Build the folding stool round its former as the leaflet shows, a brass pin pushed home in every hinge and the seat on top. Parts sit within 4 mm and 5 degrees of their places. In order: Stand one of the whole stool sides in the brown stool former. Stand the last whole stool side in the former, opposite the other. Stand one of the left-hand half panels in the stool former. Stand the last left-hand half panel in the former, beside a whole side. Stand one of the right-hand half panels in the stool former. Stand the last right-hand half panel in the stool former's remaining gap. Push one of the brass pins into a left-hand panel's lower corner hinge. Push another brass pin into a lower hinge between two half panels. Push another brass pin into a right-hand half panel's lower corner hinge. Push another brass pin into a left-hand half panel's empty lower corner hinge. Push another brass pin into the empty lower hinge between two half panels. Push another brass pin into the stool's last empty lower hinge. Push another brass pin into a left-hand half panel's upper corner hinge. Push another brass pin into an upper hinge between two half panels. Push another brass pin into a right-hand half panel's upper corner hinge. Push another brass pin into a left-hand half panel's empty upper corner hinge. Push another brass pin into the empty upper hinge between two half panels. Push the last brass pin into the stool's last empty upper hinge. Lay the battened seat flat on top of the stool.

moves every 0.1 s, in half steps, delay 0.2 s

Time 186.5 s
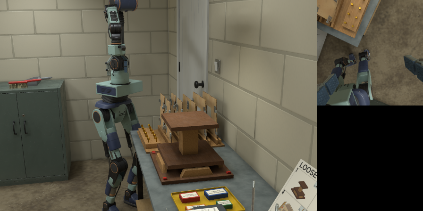C515 R436591791500600499437499422139e421495874

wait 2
Re490502498
Re482502496
Re479502497
Re477502496
hold
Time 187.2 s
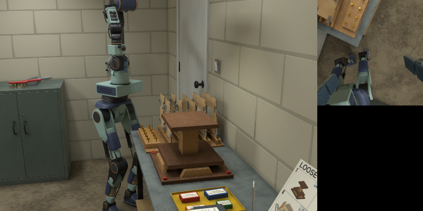C515 R436591791499600499437499422139e419495873

Re490502498
hold
R500500500
hold
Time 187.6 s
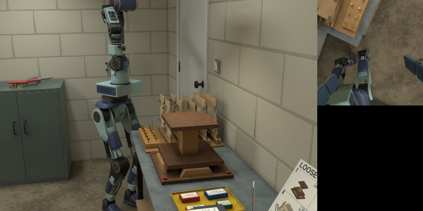C515 R436591791499600499437499422138e416495873

hold
B499499502
B494494509
B488488520
B481482530
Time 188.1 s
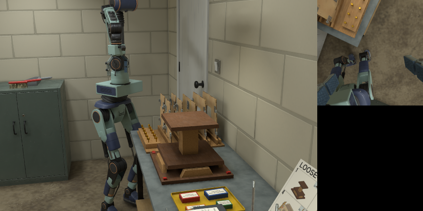C515 R436591791499600499438499422139e414495873

B476476538
B472471545
B469468552
B466465557
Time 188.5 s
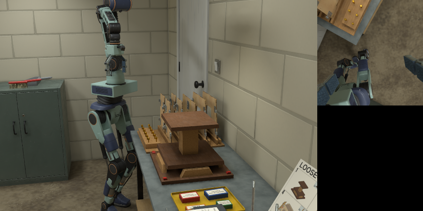C515 R432591791499600499445499416139e401495870

B465463559
B465463559
B465463558
B467466554
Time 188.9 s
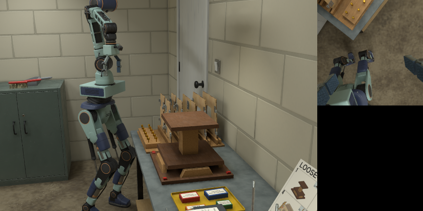C515 R427591791499600499458499409139e387495865

B471470548
B475475541
B479479534
B485485525
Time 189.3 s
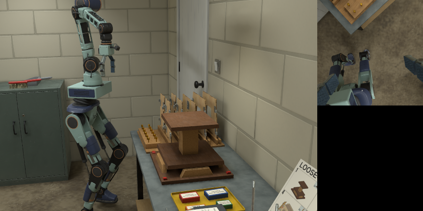C515 R421591789500600499474499403139e369495856

B491491515
hold
B500498501
B500496502
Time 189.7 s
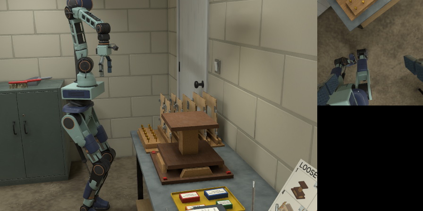C515 R418591788500600499482499402139e361495850

B499493505
B498490506
B497487508
B497484509
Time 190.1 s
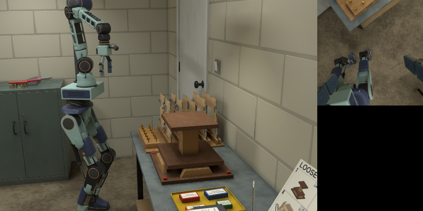C515 R418591786500600499483499401139e360495847

B497481511
B497479512
B496477514
B496474515
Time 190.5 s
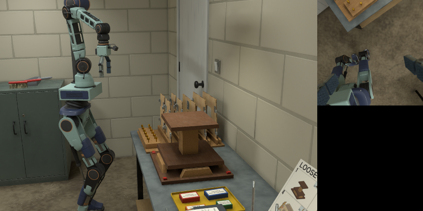C515 R418591781500600499486499401139e358495840

B496472517
B496470518
B495469519
B495467519
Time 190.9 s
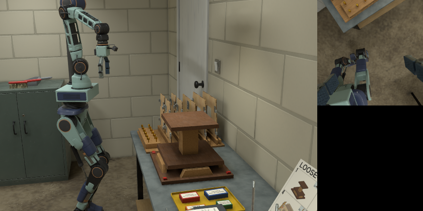C515 R418591772500600499491499400138e355495828

B495465520
B495464521
B495463522
B495462523
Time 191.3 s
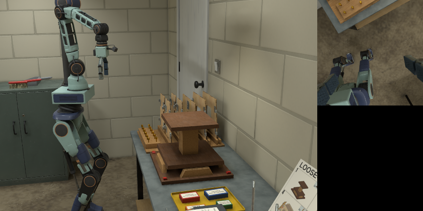C515 R418591763500600499496499400139e353495817

B494461524
B494461524
B494460523
B494460523
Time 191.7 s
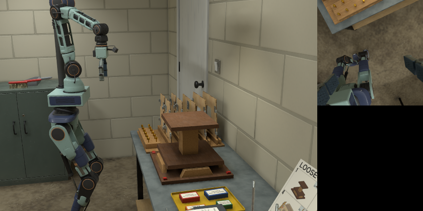C515 R420591749500600499504499400139e350495796

B494460524
B495461523
B495461523
B495462523
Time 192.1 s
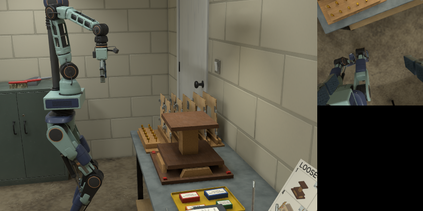C515 R422591738500600499510499400139e349495783

B494462523
B494463522
B495465520
B495467519
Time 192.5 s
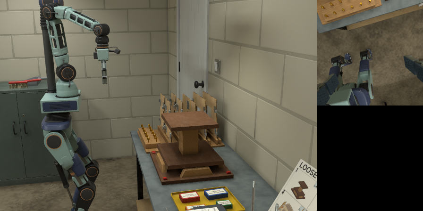C515 R425591726500600499517499401139e350495765

B495469519
B496470518
B496472517
B496474516
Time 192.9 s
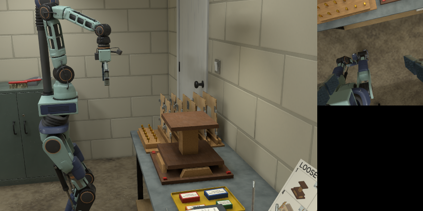C515 R428591716500600499523499403139e351495750

B496476514
B497478512
B497481511
B498483510
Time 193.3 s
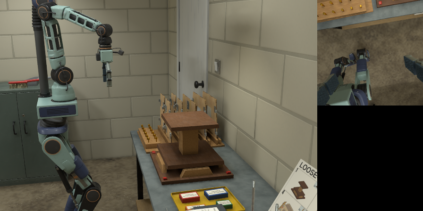C515 R431591708500600499527499404139e352495739

B498486509
B498489507
B498492505
B499494503
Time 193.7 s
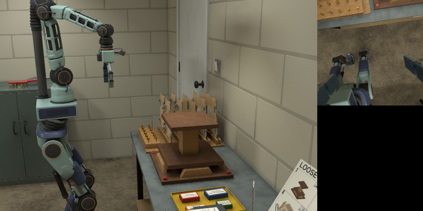C515 R434591703500600499531499405138e354495730

hold
hold
hold
hold
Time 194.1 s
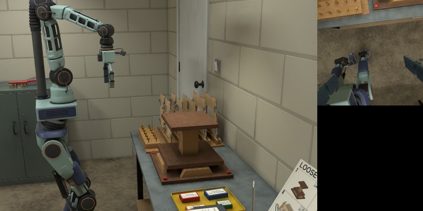C515 R434591701500600499531499405139e354495728

B503496498
B507490495
B511484492
B515479489
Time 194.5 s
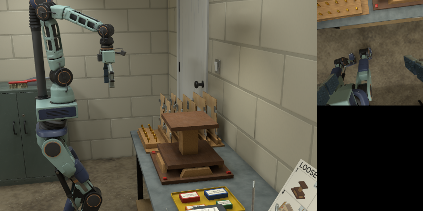C515 R435591701500600499531499405139e355495728

B518474487
B521470484
B523466483
B525465482
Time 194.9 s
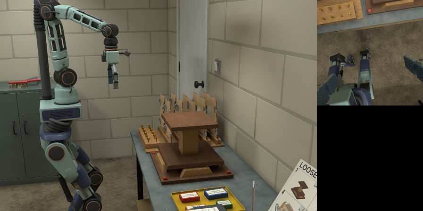C515 R442591692500600499528499404139e363495722

B525464481
B525465481
B523467483
B521470485
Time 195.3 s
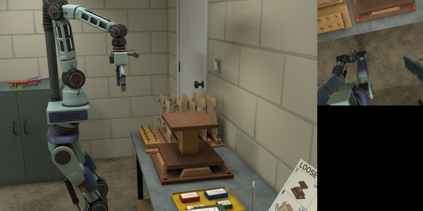C515 R454591676500600499523499403139e376495710

B518474486
B515478488
B512484491
B508490495
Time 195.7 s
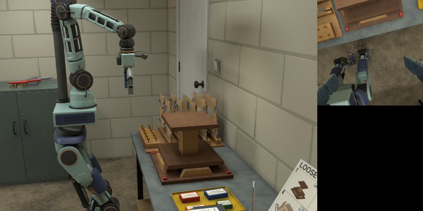C515 R465591660500600499518499402139e390495697

B504495498
hold
hold
hold
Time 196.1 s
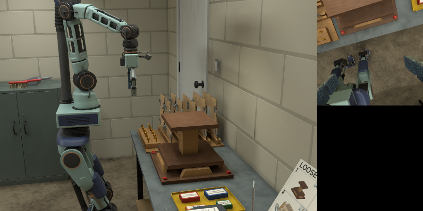C515 R468591655500600499516499401139e393495695

hold
hold
R530508516501496512500
R563516535501490522482
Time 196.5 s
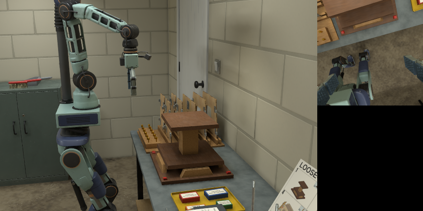C515 R467591655500600499516499401138e392495695

R594524560501480527500
R597524577501472522466
R589520591501464512500
R583516599502460501471
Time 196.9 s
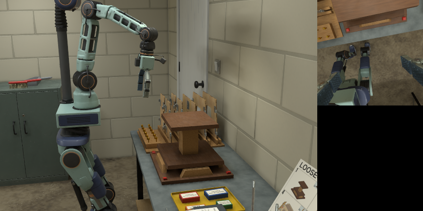C515 R482595665484599499527504404123e418496707

R582514605504458495500
R583512608505456494475
R582512605505456494500
R582512605507458494473
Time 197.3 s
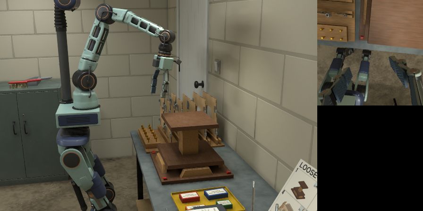C515 R503599690483598496558506419082e435502719

R584514606509458495500
R583514603508456497474
R581514602507456494500e549540537
R582516605506456492482
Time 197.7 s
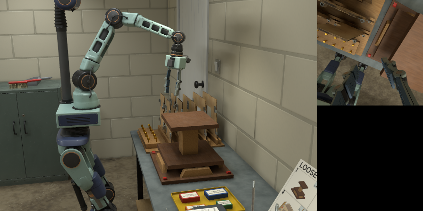C515 R519602710486599495579508439053e443507725

R580516609506456492500
R580514609507454490500
R581512607508454488500
R580510609508454488500
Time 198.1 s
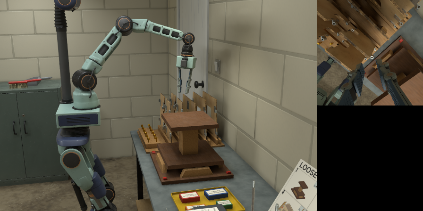C515 R538606736492600496596506473030e457519734

R579512606505454489500
R576516603505456489500
R562524581505466489500
R543530555506476492500
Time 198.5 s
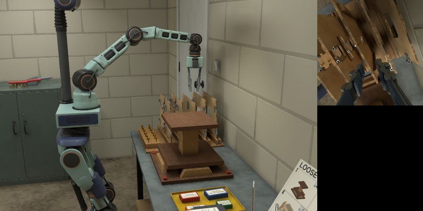C515 R553608757499600498600501503030e466531739

R523518526504488495500
R511504505502496496500
hold
R501498498
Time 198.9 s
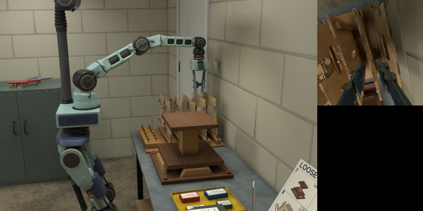C515 R560613767502600501598497518030e474544741

R502502501
R501516503
R500532504
R498542505
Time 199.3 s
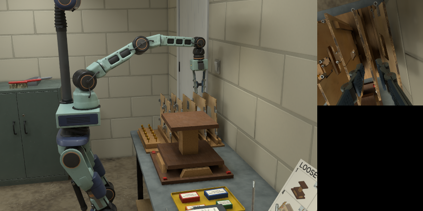C515 R561614767504600501598496518030e474544741

R498540505501502498470
R498524504
R499506502500500500500
hold
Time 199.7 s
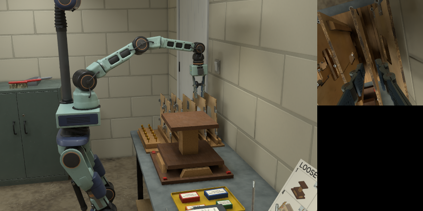C515 R560622768504600501598496517018e473544743

hold
hold
R503494499
R502470501
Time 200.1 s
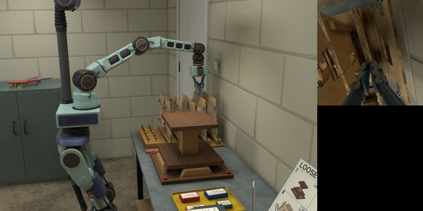C515 R560622768503600501598497518006e473544743

R501438498
R499408488502502496500e484470493
R497388472503502493500
R492378455502502490500
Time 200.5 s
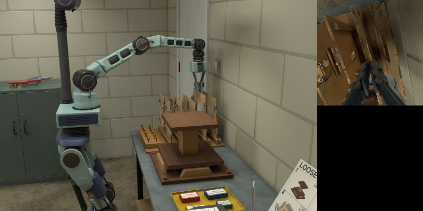C515 R560611767504600501598496518006e473542741

R486380443502502490500
R485382436503502493500
R483386431503502493500
R479390429502502495500
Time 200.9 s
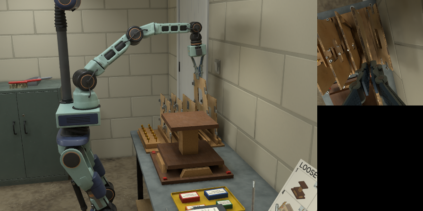C515 R558588758511599503598489516006e466530737

R471390423502502496500
R460400418500502500500
R448412415498502504500
R433430410499504508500
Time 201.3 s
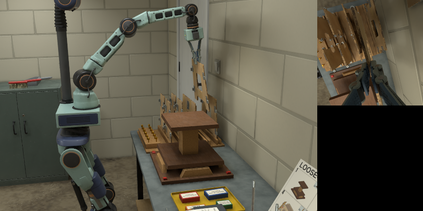C515 R553564741514599505598485515006e460519728

R419448406498504514500e459464470
R409468406498504519500e454466475
R403486408497504521500
R403504410495504522500
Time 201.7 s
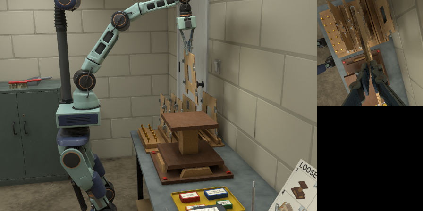C515 R535550719505600504599495512006e448508718

R403516408495504522500
R408532408495504522500
R415546407495504520500
R428564406497502516500
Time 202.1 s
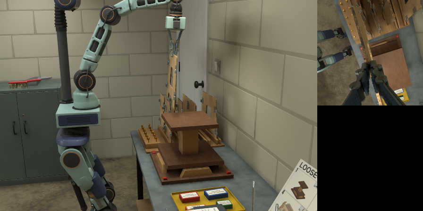C515 R517552702492600501599508509006e439503714

R443578408497502512500
R459588411497500507500
R472594412497496503500
R487602417499494497500
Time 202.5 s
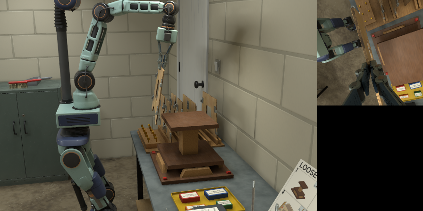C515 R502567682482598499598518508006e431499709

R501606421500494496500
R512608429501494494500
R517608438501494494500e553524489
R516594455499494493500
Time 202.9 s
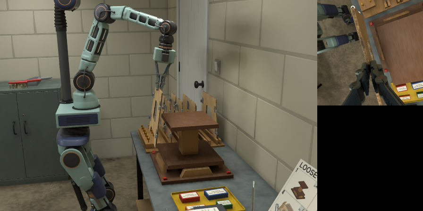C515 R500590664484599498598516512006e434500705

R514570473
R509536491499498497500
R504512500
hold
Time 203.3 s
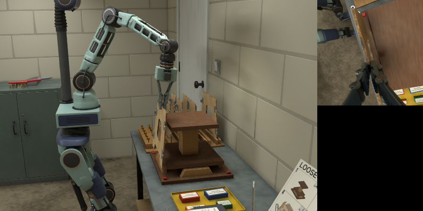C515 R503609655488599498598513515006e444505703

hold
hold
R511516505
R520536509
R520542509
